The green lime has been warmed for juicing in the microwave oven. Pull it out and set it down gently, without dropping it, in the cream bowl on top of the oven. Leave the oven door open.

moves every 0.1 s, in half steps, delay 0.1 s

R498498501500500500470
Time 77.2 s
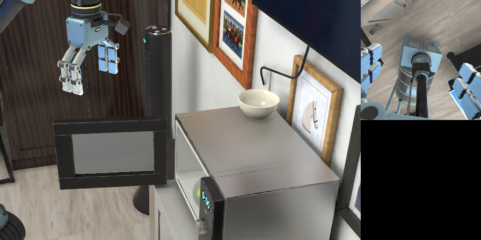C529 R455631536500600501452501412120

R502504507499498498500
R507516512499496498500
R514534523497492495500
R524552532495488490500
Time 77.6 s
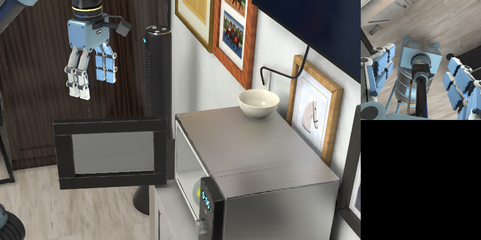C529 R457635538502600500454501411090

R534568543494484486500
R540582549494482484500
R543588554494480484500
R544588556495480482500
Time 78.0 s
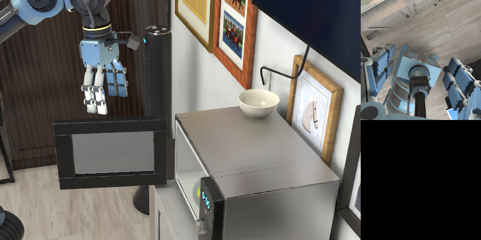C529 R464652547512599496465500406090

R544588556495480482500
R544588556495480482500
R544588556497478482500
R545588554497478480500
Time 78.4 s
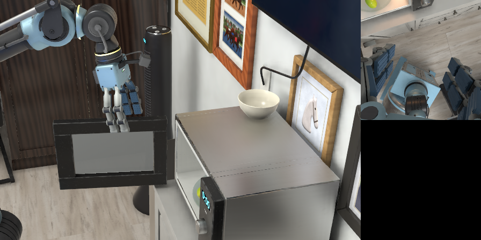C529 R474670558524597495479500402090

R545590554499480481500
R542590556499480481500
R544588556499478481500
R542588556499478481500
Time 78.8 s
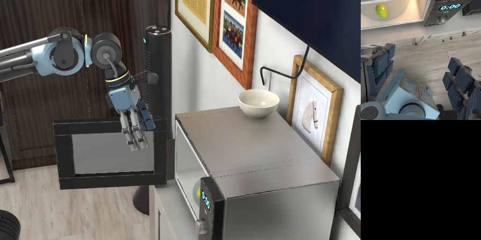C529 R483689569538593498494500400090

R544588556501480482500
R542590556501480482500
R544590556501480482500
R542588556501478482500
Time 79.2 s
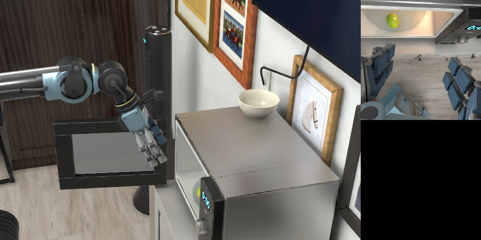C529 R492708581549587504508500400090

R545588554503478482500
R543588554503480482500
R543584554505480483500
R540580551504480485500
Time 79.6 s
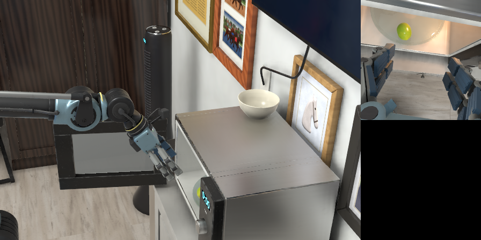C529 R501727592558580513522500402090

R537574546504482487500
R534570543504484487500
R529558537503486488500
R523546529503490490500
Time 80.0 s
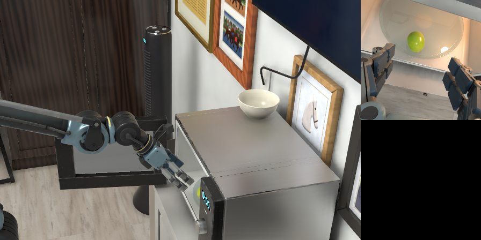C529 R508741600564574522533500406090

R513528520504494495500
R505512510
R499500504500498500500
hold
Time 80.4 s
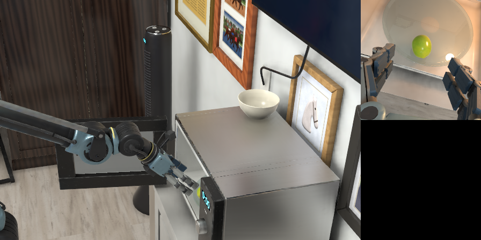C529 R510745603565572525536500407090

R498496501500500500477
R503502503
R511508505
R521516508
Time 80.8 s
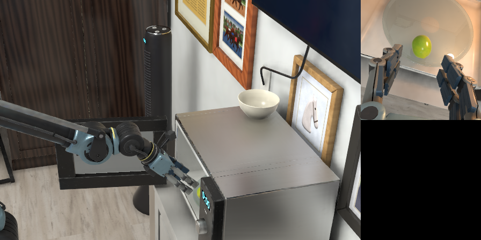C529 R511746603565572525536500407067

R528524510
R535532514
R545536519
R545536519
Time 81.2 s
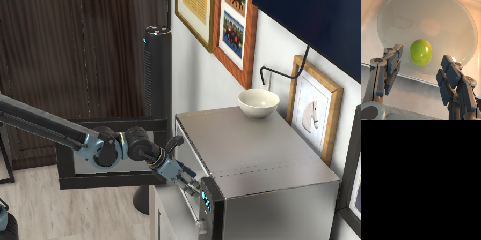C529 R518753606565572525536500407067

R541532516
R532524513
R524518511
R512510508
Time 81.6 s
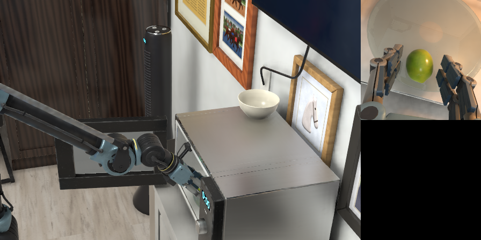C529 R526759608565572525536500407067

hold
hold
R498496501500500500472
hold
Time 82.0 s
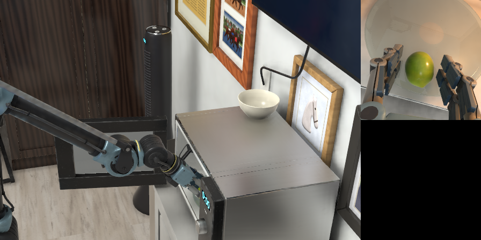C529 R526759609565572525536500407061

hold
hold
hold
hold
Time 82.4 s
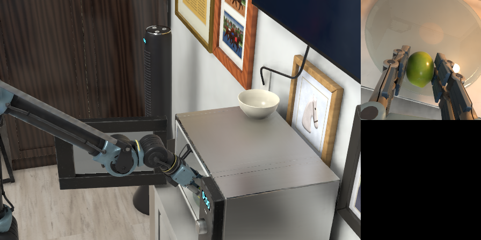C529 R526759609565572525536500407044

hold
hold
R497498503
R497496503
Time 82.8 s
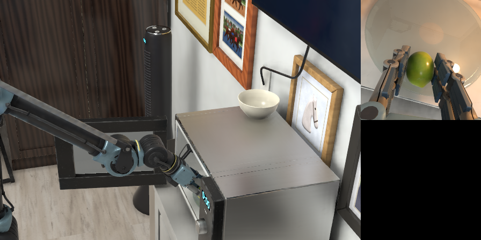C529 R526759609565572525536500407044

hold
hold
R498498501
R485494500501500498500
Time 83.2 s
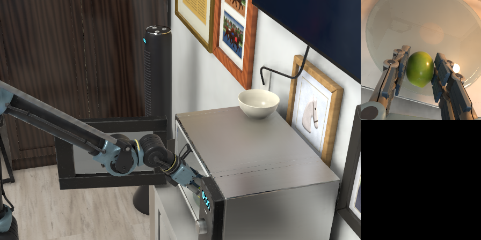C529 R526759609565572525536500407044

R471490500501500496500
R449480498502500494500
R435470496502502494500
R424454495502502494500
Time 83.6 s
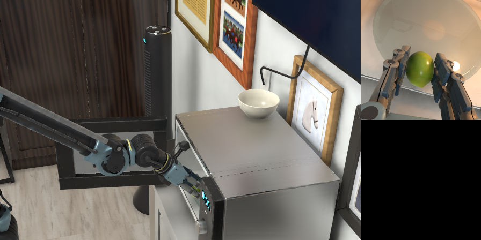C529 R517755608567570526535500406044

R424444497
R425428501501500498500
R428416504
R434404506
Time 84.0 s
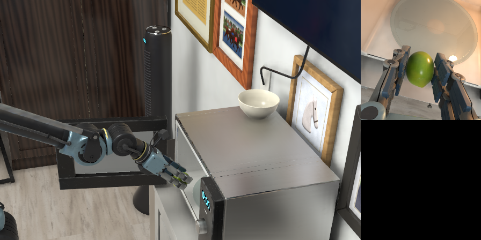C529 R503742607568569525535500406044

R443396509499498502500
R455390512499498504500
R468386518499498504500
R485384523499500504500
